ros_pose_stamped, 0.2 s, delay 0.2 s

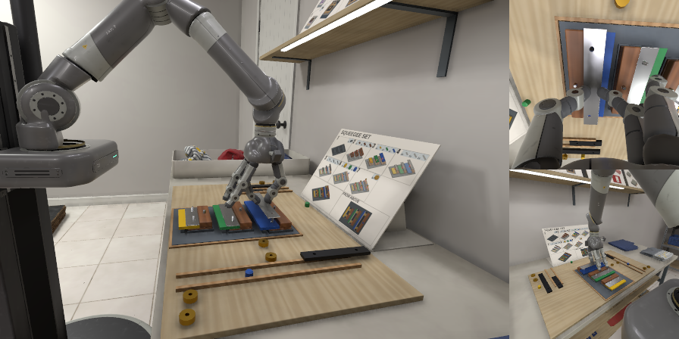R 600 -40 84, 0 0 -100, -100 -10 0, 10, tips 0 -18 176, 30 102 174, 0 15 179, -30 99 175. Base. Camera 449 -776 341, 16 96 -23, 99 -16 4
pose: {position: {x: 0.5998, y: -0.0399, z: 0.0841}, orientation: {x: -0.741, y: 0.671, z: 0.001, w: 0.002}}
gripper: {position: 0.0103}
thumb: {thumb_x: 0.0000, thumb_y: -0.0182, thumb_z: 0.1760}
index: {index_x: 0.0303, index_y: 0.1021, index_z: 0.1739}
middle: {middle_x: 0.0000, middle_y: 0.0154, middle_z: 0.1787}
ring: {ring_x: -0.0303, ring_y: 0.0990, ring_z: 0.1751}
base: {forward: 0.0000, left: 0.0000, turn_left: 0.000}

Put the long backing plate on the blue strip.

pose: {position: {x: 0.6007, y: -0.0391, z: 0.0779}, orientation: {x: -0.738, y: 0.674, z: 0.001, w: 0.002}}
gripper: {position: 0.0000}
thumb: {thumb_x: 0.0000, thumb_y: -0.0106, thumb_z: 0.1731}
index: {index_x: 0.0303, index_y: 0.1080, index_z: 0.1696}
middle: {middle_x: 0.0000, middle_y: 0.0023, middle_z: 0.1734}
ring: {ring_x: -0.0303, ring_y: 0.0988, ring_z: 0.1752}
